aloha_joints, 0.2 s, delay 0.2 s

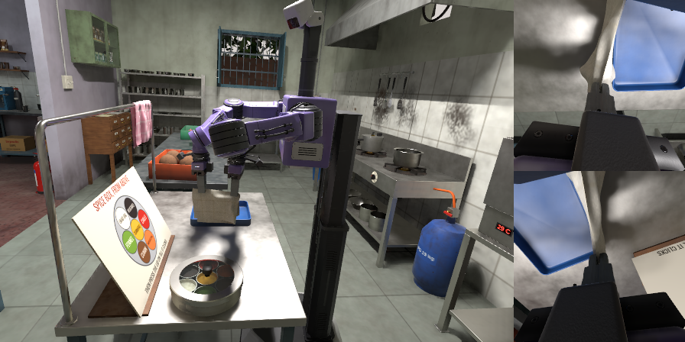R joints 91 -1 73 80 -58 -88 -72, 437 96 172, -4 0 -100, 6 100 0, 3. L joints 84 46 74 138 -81 -96 120, 305 106 171, 4 0 -100, -6 -100 0, 2. Torso joints 842. Base. Camera 196 1144 573, 2 -96 -28, -100 -4 6
[1.466, 0.806, 1.300, 2.404, -1.418, -1.671, 2.091, 0.02, 1.583, -0.009, 1.279, 1.394, -1.013, -1.538, -1.252, 0.04, 0.842, 0.000, 0.000, 0.000]

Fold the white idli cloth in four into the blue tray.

[1.462, 0.867, 1.277, 2.441, -1.451, -1.660, 2.100, 0.03, 1.567, -0.075, 1.278, 1.334, -1.010, -1.539, -1.277, 0.04, 0.842, 0.000, 0.000, 0.000]
